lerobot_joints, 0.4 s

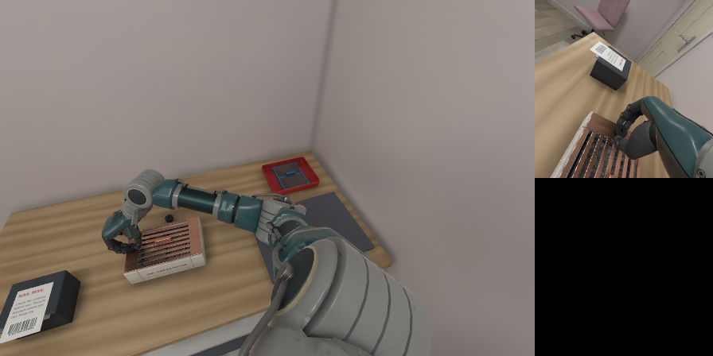R joints 28 41 -24 86 60 -65 -22, 585 -240 82, -2 0 -100, 81 58 -1, 18, tips 16 31 124, 24 64 125, 6 65 125, -10 40 59, -21 40 53. Torso joints 747. Base. Head -64 44. Camera 88 -78 693, 31 -65 -69, -90 -43 0
{"j1.pos": 28.2, "j2.pos": 41.1, "j3.pos": -24.2, "j4.pos": 86.3, "j5.pos": 60.2, "j6.pos": -64.9, "j7.pos": -22.0, "grip.pos": 19, "thumb_x.pos": 15.8, "thumb_y.pos": 31.4, "thumb_z.pos": 123.8, "index_x.pos": 24.3, "index_y.pos": 63.5, "index_z.pos": 125.0, "middle_x.pos": 6.0, "middle_y.pos": 65.0, "middle_z.pos": 125.3, "ring_x.pos": -9.6, "ring_y.pos": 40.3, "ring_z.pos": 59.0, "little_x.pos": -21.2, "little_y.pos": 40.0, "little_z.pos": 53.1, "t1.pos": 747.0, "forward.pos": 0.0, "left.pos": 0.0, "turn_left.pos": 0.0, "pan.pos": -64.4, "tilt.pos": 43.8}

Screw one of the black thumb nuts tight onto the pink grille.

{"j1.pos": 21.1, "j2.pos": 30.6, "j3.pos": -18.0, "j4.pos": 97.4, "j5.pos": 18.4, "j6.pos": -74.8, "j7.pos": 28.4, "grip.pos": 3, "thumb_x.pos": 16.9, "thumb_y.pos": 48.0, "thumb_z.pos": 118.6, "index_x.pos": 22.8, "index_y.pos": 56.2, "index_z.pos": 122.8, "middle_x.pos": 5.6, "middle_y.pos": 54.7, "middle_z.pos": 121.4, "ring_x.pos": -10.2, "ring_y.pos": 41.7, "ring_z.pos": 56.9, "little_x.pos": -21.3, "little_y.pos": 41.3, "little_z.pos": 51.7, "t1.pos": 746.6, "forward.pos": -0.1, "left.pos": -0.1, "turn_left.pos": 0.0, "pan.pos": -64.4, "tilt.pos": 43.8}
